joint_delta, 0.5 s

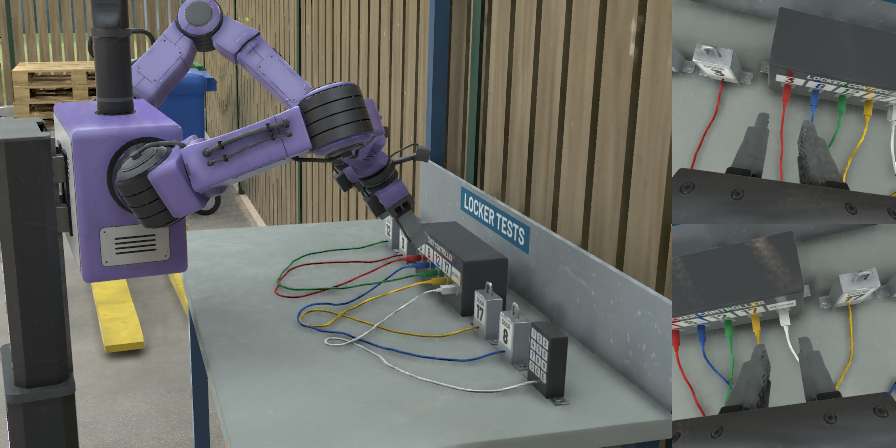R joints 119 35 61 111 54 79 63, 559 -124 1033, 52 -7 -85, -13 -99 0, 32. L joints 140 12 35 105 89 39 63, 579 78 1034, 54 -7 -84, -12 -99 0, 32. Torso joints 776. Base. Camera -169 -1589 1506, 35 90 -27, 93 -36 0

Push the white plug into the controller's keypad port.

R503500501501504505497500 B500500500
